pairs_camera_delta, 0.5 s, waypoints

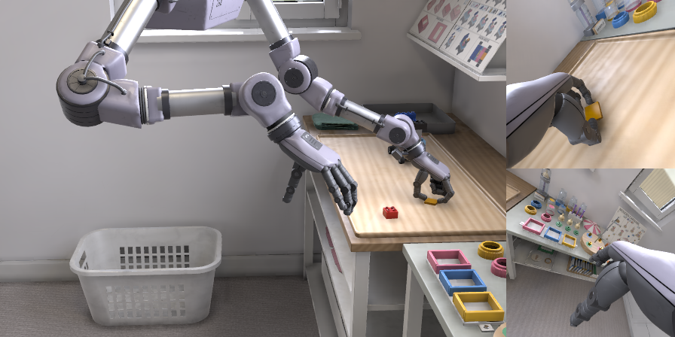R 120 59 1247, 1 94 34, 95 9 -29, 96, tips 15 -12 123, 26 105 124, 5 106 125, -16 106 122, -40 102 103. L 495 93 1872, 1 94 34, -92 -12 37, 15, tips 16 -25 108, 23 -67 109, 5 -44 74, -11 -40 66, -27 -37 59. Base. Camera 732, -1 -94 -34

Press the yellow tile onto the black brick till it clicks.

R: thumb thumb_x=+0 thumb_y=+0 thumb_z=+0 | L: rotation rx=+0.3 ry=-0.6 rz=-0.1 grip=-15 thumb thumb_x=+2 thumb_y=-21 thumb_z=-8 index index_x=-2 index_y=+22 index_z=-11 middle middle_x=+0 middle_y=+0 middle_z=-4 ring ring_x=+0 ring_y=+0 ring_z=-4 little little_x=+0 little_y=+0 little_z=-3 | base forward=+0 left=+0 turn_left=+0.0
